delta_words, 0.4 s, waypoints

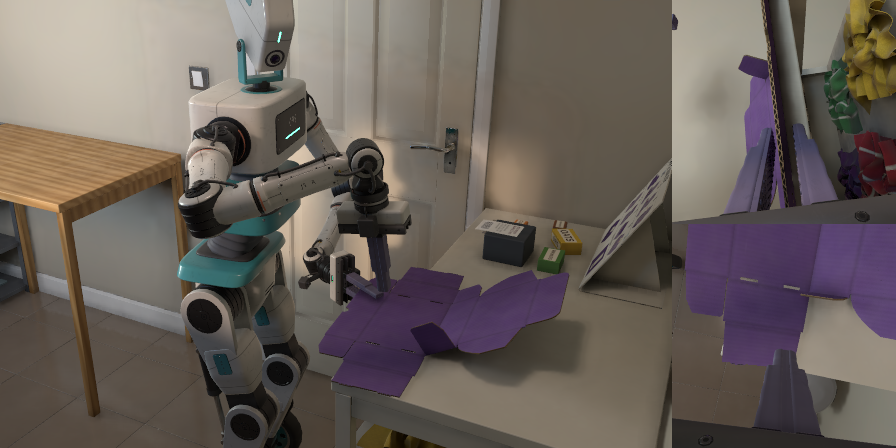R 93 653 1252, 16 99 3, 93 -14 -35, 0. L 99 854 1554, 58 0 -81, 0 100 0, 20. Base. Camera 1694, 0 39 92, 100 0 0

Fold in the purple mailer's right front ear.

R right 0 L left 30 down 1 away 7 cw 2 B500500500
